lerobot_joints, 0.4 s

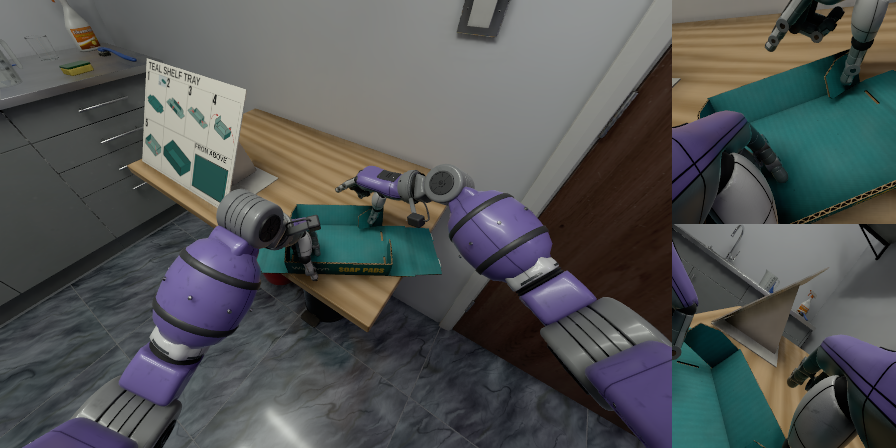R joints 71 25 -37 77 77 -45 -39, 644 -46 61, 27 36 -89, 53 72 45, 64, tips 17 -7 124, 15 100 125, 6 44 74, -10 40 66. L joints 52 13 -25 107 22 -90 39, 512 43 19, -17 -31 -94, -99 1 17, 38, tips 15 -5 124, 17 -72 123, 6 -44 73, -10 -41 65. Torso joints 395. Base. Head 0 46. Camera 176 0 476, 70 0 -72, 0 -100 0
{"right_j1.pos": 71.1, "right_j2.pos": 25.3, "right_j3.pos": -37.5, "right_j4.pos": 76.7, "right_j5.pos": 77.3, "right_j6.pos": -44.9, "right_j7.pos": -39.3, "right_grip.pos": 67, "right_thumb_x.pos": 16.6, "right_thumb_y.pos": -7.2, "right_thumb_z.pos": 124.4, "right_index_x.pos": 15.1, "right_index_y.pos": 100.3, "right_index_z.pos": 125.4, "right_middle_x.pos": 6.3, "right_middle_y.pos": 43.8, "right_middle_z.pos": 74.3, "right_ring_x.pos": -9.9, "right_ring_y.pos": 40.3, "right_ring_z.pos": 66.1, "left_j1.pos": 52.3, "left_j2.pos": 12.8, "left_j3.pos": -25.1, "left_j4.pos": 107.1, "left_j5.pos": 22.5, "left_j6.pos": -90.0, "left_j7.pos": 39.0, "left_grip.pos": 39, "left_thumb_x.pos": 14.7, "left_thumb_y.pos": -5.1, "left_thumb_z.pos": 123.7, "left_index_x.pos": 16.5, "left_index_y.pos": -71.8, "left_index_z.pos": 122.8, "left_middle_x.pos": 6.1, "left_middle_y.pos": -43.8, "left_middle_z.pos": 73.1, "left_ring_x.pos": -10.1, "left_ring_y.pos": -40.7, "left_ring_z.pos": 64.5, "t1.pos": 395.4, "forward.pos": 0.0, "left.pos": 0.0, "turn_left.pos": 0.0, "pan.pos": 0.0, "tilt.pos": 46.0}

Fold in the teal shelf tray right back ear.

{"right_j1.pos": 73.5, "right_j2.pos": 23.2, "right_j3.pos": -37.6, "right_j4.pos": 72.7, "right_j5.pos": 77.8, "right_j6.pos": -45.3, "right_j7.pos": -40.7, "right_grip.pos": 65, "right_thumb_x.pos": 16.3, "right_thumb_y.pos": -5.4, "right_thumb_z.pos": 124.3, "right_index_x.pos": 15.2, "right_index_y.pos": 99.7, "right_index_z.pos": 125.5, "right_middle_x.pos": 6.3, "right_middle_y.pos": 43.8, "right_middle_z.pos": 73.6, "right_ring_x.pos": -9.9, "right_ring_y.pos": 40.3, "right_ring_z.pos": 66.2, "left_j1.pos": 52.2, "left_j2.pos": 12.6, "left_j3.pos": -25.2, "left_j4.pos": 105.8, "left_j5.pos": 22.5, "left_j6.pos": -89.8, "left_j7.pos": 38.8, "left_grip.pos": 47, "left_thumb_x.pos": 14.9, "left_thumb_y.pos": -5.6, "left_thumb_z.pos": 123.8, "left_index_x.pos": 14.6, "left_index_y.pos": -88.2, "left_index_z.pos": 124.2, "left_middle_x.pos": 6.1, "left_middle_y.pos": -43.8, "left_middle_z.pos": 72.8, "left_ring_x.pos": -10.1, "left_ring_y.pos": -40.6, "left_ring_z.pos": 64.0, "t1.pos": 395.1, "forward.pos": 0.1, "left.pos": -0.1, "turn_left.pos": 0.0, "pan.pos": 0.0, "tilt.pos": 46.0}
